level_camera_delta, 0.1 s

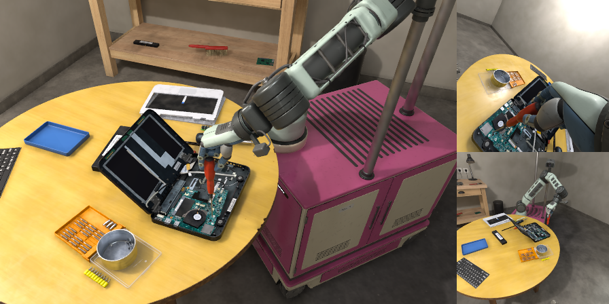R -29 555 592, -10 99 4, -98 -11 18, 3, tips 14 33 104, 16 62 108, 5 35 55, -8 32 49, -18 32 45. Camera 1523, 0 66 75, 100 0 0

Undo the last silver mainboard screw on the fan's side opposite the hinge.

R500511498500530500497t500512496i500487498m500499499r500500500l500500500
